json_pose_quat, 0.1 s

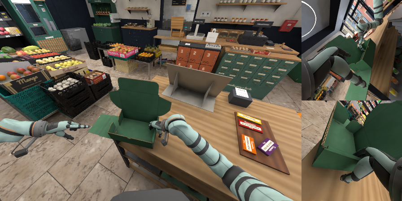R 430 -51 890, 4 3 -100, 75 66 5, 55, tips 13 5 104, 18 73 105, 3 73 105. L 388 309 992, 15 -48 -86, -28 82 -50, 60, tips 13 10 103, 13 -89 104, 5 -36 65. Base. Camera 124 -4 1417, 74 -5 -67, -6 -100 1
{"right": {"position": [0.430, -0.051, 0.890], "rotation": [0.012, 0.410, 0.912, 0.023], "gripper": 0.055, "thumb": [0.013, 0.005, 0.104], "index": [0.018, 0.073, 0.105], "middle": [0.003, 0.073, 0.105]}, "left": {"position": [0.388, 0.309, 0.992], "rotation": [0.039, -0.155, 0.953, -0.258], "gripper": 0.060, "thumb": [0.013, 0.010, 0.103], "index": [0.013, -0.089, 0.104], "middle": [0.005, -0.036, 0.065]}, "base": [0.000, 0.000, 0.000]}

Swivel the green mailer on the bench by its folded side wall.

{"right": {"position": [0.429, -0.051, 0.891], "rotation": [0.011, 0.390, 0.920, 0.023], "gripper": 0.048, "thumb": [0.013, 0.010, 0.104], "index": [0.018, 0.068, 0.105], "middle": [0.003, 0.068, 0.105]}, "left": {"position": [0.392, 0.310, 0.990], "rotation": [0.041, -0.154, 0.951, -0.263], "gripper": 0.051, "thumb": [0.013, 0.001, 0.102], "index": [0.013, -0.082, 0.105], "middle": [0.005, -0.036, 0.062]}}
